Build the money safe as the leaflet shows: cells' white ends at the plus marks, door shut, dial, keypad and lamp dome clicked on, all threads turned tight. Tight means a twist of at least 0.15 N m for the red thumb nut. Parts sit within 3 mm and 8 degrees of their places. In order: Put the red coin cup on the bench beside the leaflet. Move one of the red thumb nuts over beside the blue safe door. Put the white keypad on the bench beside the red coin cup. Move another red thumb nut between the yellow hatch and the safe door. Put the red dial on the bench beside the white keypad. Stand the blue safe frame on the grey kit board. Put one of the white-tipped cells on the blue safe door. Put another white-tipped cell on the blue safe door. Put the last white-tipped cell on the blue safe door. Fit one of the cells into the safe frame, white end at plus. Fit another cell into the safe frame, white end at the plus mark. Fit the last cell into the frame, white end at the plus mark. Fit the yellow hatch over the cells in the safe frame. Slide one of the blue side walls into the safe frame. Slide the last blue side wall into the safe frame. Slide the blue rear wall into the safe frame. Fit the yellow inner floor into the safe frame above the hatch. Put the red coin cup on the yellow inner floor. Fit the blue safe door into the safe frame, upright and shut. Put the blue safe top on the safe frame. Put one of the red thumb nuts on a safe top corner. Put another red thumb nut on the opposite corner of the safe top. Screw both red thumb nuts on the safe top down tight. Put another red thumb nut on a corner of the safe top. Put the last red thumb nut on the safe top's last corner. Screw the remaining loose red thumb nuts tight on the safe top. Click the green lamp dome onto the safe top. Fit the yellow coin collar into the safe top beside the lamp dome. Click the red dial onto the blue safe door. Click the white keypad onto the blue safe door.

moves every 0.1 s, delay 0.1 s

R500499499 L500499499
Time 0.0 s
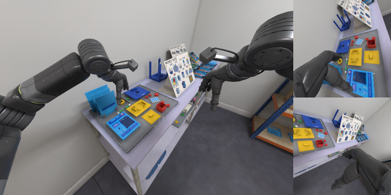C536 R557557327500600500512500599096t515488623i521606624m504606625r487607622l472604602e618538266 L471566348500600500488500401096t515512623i521394624m504394625r487393622l472396602e399549299 E507527

hold
Ri501500500r500489501l500498501
Ri502500500m501500500r500458494l502476507
Ri502500500m502500500r502437467l506446496
Rm502500500r503449447l507439468
Rr502477457l505461455
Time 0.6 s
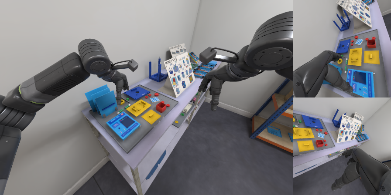C536 R557557327500600500512500599096t515488623i523605624m505606625r488562613l474577609e618538266 L471566348500600500488500401096t515512623i521394624m504394625r487393622l472396602e400549299 E507527

Rl501489465
Rr500500496l500500486
Rr500500498l501500496
Rr500500498l501500498
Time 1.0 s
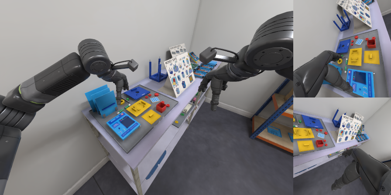C536 R557557327500600500512500599096t515488623i523606624m506606625r490539571l478538563e618538266 L471566348500600500488500401096t515512623i521394624m504394625r487393622l472396602e400549299 E507527

Rr500500498l501500498 Li501500500r500511501l500502501
Rr500500498 Li502500500m501500500r500542494l502524507
Rr500500498l500500499 Li502500500m502500500r502563467l506554496
Rl500501499 Lr503551448l507561468
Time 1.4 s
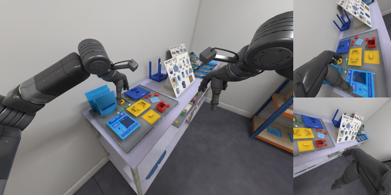C536 R557557327500600500512500599096t515488623i523606624m506606625r490539568l479538561e618538266 L471566348500600500488500401096t515512623i522395624m505394625r487423620l473411608e400549299 E507527

Rr500501499 Lr502523457l505539455
Rr500501499l500501499 Ll501510465
Ll500499484
Lr500500498
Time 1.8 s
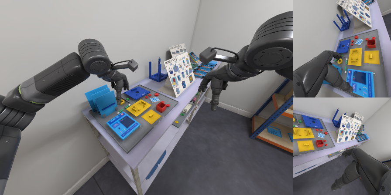C536 R557557327500600500512500599096t515488623i523606624m506606625r490540567l479539560e618538266 L471566348500600500488500401096t515512623i523394624m506394625r490460571l478461564e400549299 E507527

Lr500499496l501500497 B500498501
Lr500500498 B501494505
Lr500500498 B503487511
Lr500500498 B505481516
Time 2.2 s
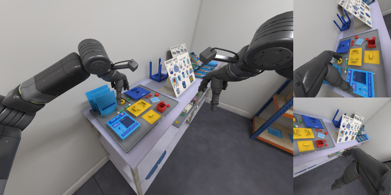C536 R557556327500600500512500599096t515488623i523606624m506606625r490540566l479539559e618538265 L471566348500600500488500401096t515512623i523394624m506394625r490460568l479461560e400549299 E507527

B506474521
B508468525
B509463530
B511457534
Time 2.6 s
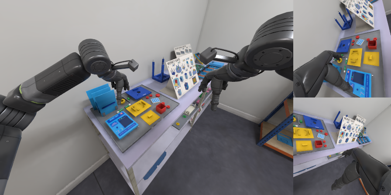C536 R557557327500600500512500599096t515488623i523606624m506606625r490540566l479539559e617538264 L471566348500600500488500401096t515512623i523394624m506394625r490460566l479461560e399549300 E507527

B512452538
B513448542
B515444546
B516440548
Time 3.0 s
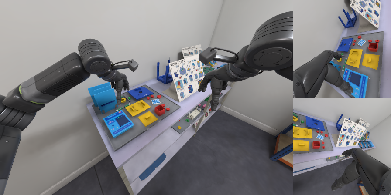C536 R557557327500600500512500599096t515488623i523606624m506606625r490540566l479539559e616538264 L471566348500600500488500401096t515512623i523394624m506394625r490460566l479461560e398549301 E507527

B517436552
B517435553
B518433554
B519432556
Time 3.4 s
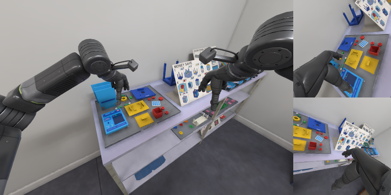C536 R557557327500600500512500599096t515488623i523606624m506606625r490540566l479539559e615538264 L471566348500600500488500401096t515512623i523394624m506394625r490460566l479461560e398549301 E507527

B519431557
B519430557
B519430557
B519430557
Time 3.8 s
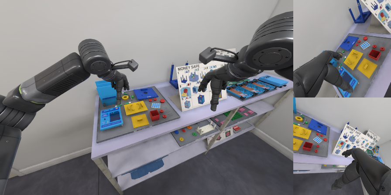C536 R557557327500600500512500599096t515488623i523606624m506606625r490540566l479539559e615538263 L471566348500600500488500401096t515512623i523394624m506394625r490460566l479461560e398549301 E507527

B518432555
B517435552
B517438550
B516441549
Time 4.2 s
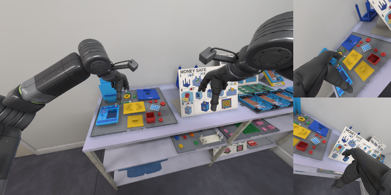C536 R557557327500600500512500599096t515488623i523606624m506606625r490540566l479539559e615538264 L471566348500600500488500401096t515512623i523394624m506394625r490460566l479461560e397549301 E507527

B514445545
B513449541
B512453538
B511458534
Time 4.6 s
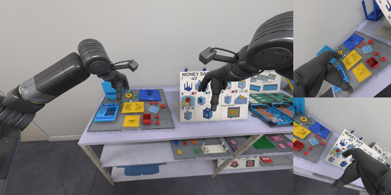C536 R557557327500600500512500599096t515488623i523606624m506606625r490540566l479539559e616538264 L471566348500600500488500401096t515512623i523394624m506394625r490460566l479461560e398549300 E507527

B509464529
B507470524
B506475520
B504482515
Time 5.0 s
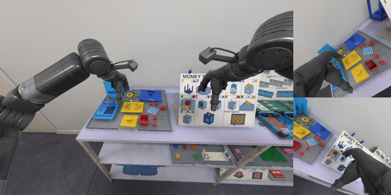C536 R556557327500600500512500599096t515488623i523606624m506606625r490540566l479539559e616537265 L471566348500600500488500401096t515512623i523394624m506394625r490460566l479461560e398549299 E507527

B503488510
hold
hold
hold
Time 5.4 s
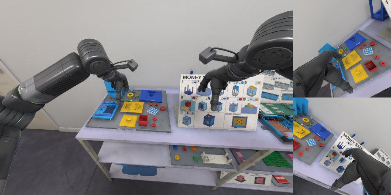C536 R556557327500600500512500599096t515488623i523606624m506606625r490540566l479539559e617537266 L471566348500600500488500401096t515512623i523394624m506394625r490460566l479461560e399549299 E507527

hold
hold
hold
E495505
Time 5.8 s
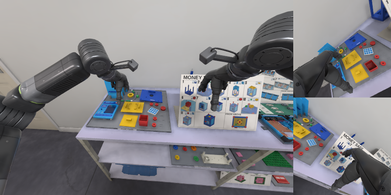C536 R557557327500600500512500599096t515488623i523606624m506606625r490540566l479539559e618538266 L471566348500600500488500401096t515512623i523394624m506394625r490460566l479461560e400549299 E507527

E479521
E461539
E454545
E466533
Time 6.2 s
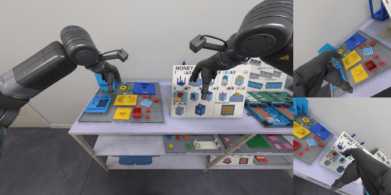C541 R547555333500600500502500600096t515488623i523606624m506606625r490540566l479539559e614536278 L460564346500600500498500400096t515512623i523394624m506394625r490460566l479461560e393547290 E501533

hold
hold
hold
hold
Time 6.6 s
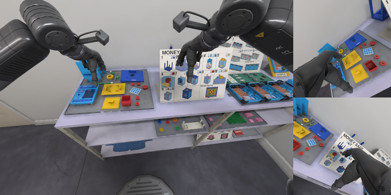C546 R538553337500600500493500600096t515488623i523606624m506606625r490540566l479539559e609534289 L449563343500600500507500400096t515512623i523394624m506394625r490460566l479461560e388546281 E496538

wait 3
R499500498500500501500
R497502497498500503500
R494504495496500507500
R490507493494501510500e505503497
R486510491492502514500e507506496
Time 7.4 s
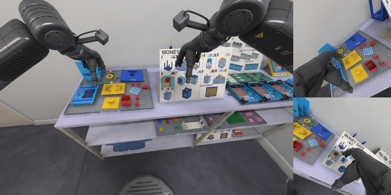C546 R536554336496600497493502600096t515488623i523606624m506606625r490540566l479539559e609535289 L449563343500600500507500400096t515512623i523394624m506394625r490460566l479461560e388546281 E496538

R483511488490503518500e508508495
R480510485487504521500e510510494
R478508482484505525500e510511493
R476506480480507528500e511512492
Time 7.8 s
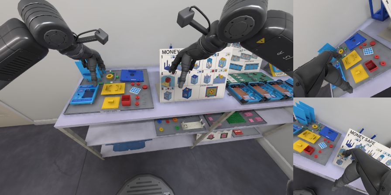C547 R529558332473595485495514599096t515488623i523606624m506606625r490540566l479539559e612537287 L449562343500600500507500400096t515512623i523394624m506394625r490460566l479461560e388546281 E496538

R475502479477510531500e513514490
R475496479473512534500e513512488
R476489480469515536500e514514487
R479480484464518539500e513513486
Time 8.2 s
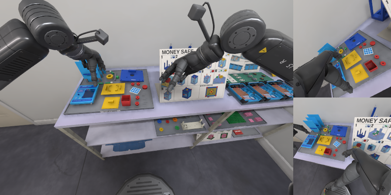C546 R518558324436569466496541591096t515488623i523606624m506606625r490540566l479539559e617542283 L449563343500600500507500400096t515512623i523394624m506394625r490460566l479461560e388546281 E496538

R483472491461520540500e514514485
R490463500458522541500e514511483
R497458509455524542500e512511484
R506452519453525543500e513510483
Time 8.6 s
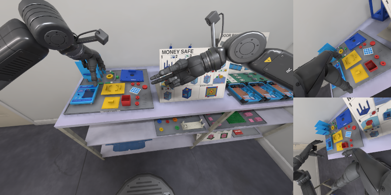C546 R509546320406507468484576563096t515488623i523606624m506606625r490540566l479539559e622547277 L449563343500600500507500400096t515512623i523394624m506394625r490460566l479461560e388546281 E496538

R515450527453524544500e510506485
R525448535454523545500
R534449540455523546500
R542452542456522547500
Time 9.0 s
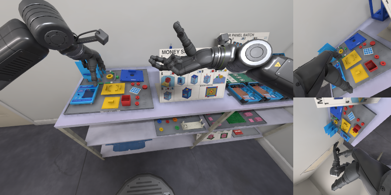C546 R515525332417446514449583520096t515488623i523606624m506606625r490540566l479539559e626549271 L449563343500600500507500400096t515512623i523394624m506394625r490460566l479461560e388546281 E496538

R548456540459520547500
R553460538461519548500
R556468533463518549500
R558477528465517549500
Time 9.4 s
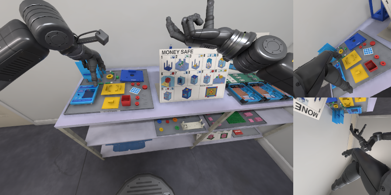C546 R535508350470433568410543503096t515488623i523606624m506606625r490540566l479539559e628548268 L449563343500600500507500400096t515512623i523394624m506394625r490460566l479461560e388546281 E496538

R557486522467516549500
R555495516468516548500e502494496
R550505511470515547500e501490496
R546512505472515546500
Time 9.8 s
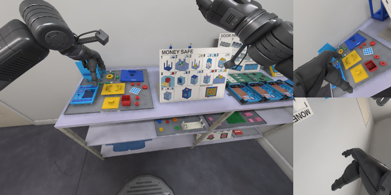C546 R559504361523470593403482518096t515488623i523606624m506606625r490540566l479539559e629547266 L449563343500600500507500400096t515512623i523394624m506394625r490460566l479461560e388546281 E496538

R540518500473515545500
R534523495474516543500e500495500
R527526491475516541500e500493500
R520527488476516538500e499492502
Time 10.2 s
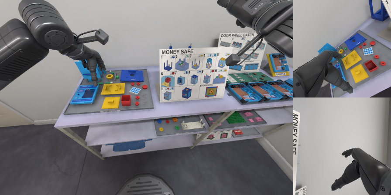C546 R576513362542526587434443549096t515488623i523606624m506606625r490540566l479539559e629544264 L449563343500600500507500400096t515512623i523394624m506394625r490460566l479461560e388546281 E496538

R514527486477515536500
R508526484479515532500
R503525483480515529500
R499523482482515526500
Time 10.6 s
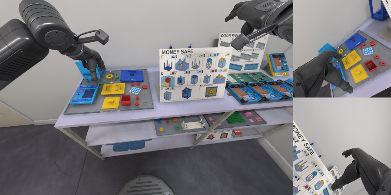C546 R583526356534569564477441577096t515488623i523606624m506606625r490540566l479539559e629542265 L449563343500600500507500400096t515512623i523394624m506394625r490460566l479461560e388546281 E496538

R498520483483514523500
R497516483485512519500
R496513484487511515500
R496510486489509512500
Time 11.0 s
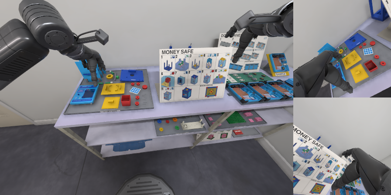C546 R582536349518590540510458590096t515488623i523606624m506606625r490540566l479539559e627541267 L449563343500600500507500400096t515512623i523394624m506394625r490460566l479461560e388546281 E496538

R497507489491508509500
R497505491493506507500
R498503493495504504500
hold
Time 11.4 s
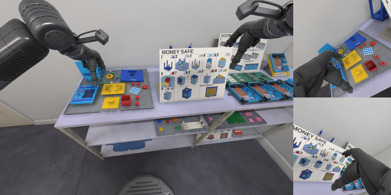C546 R580540344508596527525472593096t515488623i523606624m506606625r490540566l479539559e626540269 L449563343500600500507500400096t515512623i523394624m506394625r490460566l479461560e388546281 E496538

hold
R499499499500500500500
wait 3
Re501498499
R499497498
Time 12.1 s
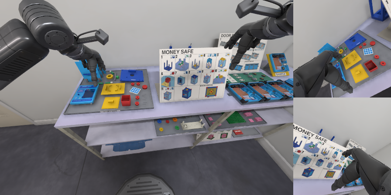C546 R580540343507597525527474593096t515488623i523606624m506606625r490540566l479539559e626540270 L449563343500600500507500400096t515512623i523394624m506394625r490460566l479461560e388546281 E496538

hold
hold
hold
R477509500499489499500t500503501i500498501m500497500
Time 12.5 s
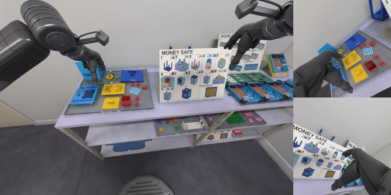C546 R580540343507597525527474593096t515488623i523606624m506606625r490540566l479539559e626540270 L449563343500600500507500400096t515512623i523394624m506394625r490460566l479461560e388546281 E496538

R454521500497477498500t500506502i500494502r500500499
R440528501496470497500t500519504i500487503m500490501r500500497l500500498e493506514
R439528502497470497500t500503500i500495500m500496500r500501500l500499500e490506517
R439528502497469497500t500501499m500496500r500500501l500500501e487506520
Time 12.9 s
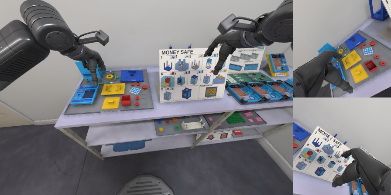C546 R563548344503597522498478597084t515499626i523596627m506600626r490540565l478539558e624541273 L449563343500600500507500400096t515512623i523394624m506394625r490460566l479461560e388546281 E496538

R439528501496469497500t500499500i500503500m500498500r500500501l500500501e484506523
R440528501496470497500t500519501i500492501m500489499r500500498l501501498
R439528501496469498500t500503500i500496500m500496500r500500501l501500500
R440528502496470498500t500497499i500497499m500497500r500500501
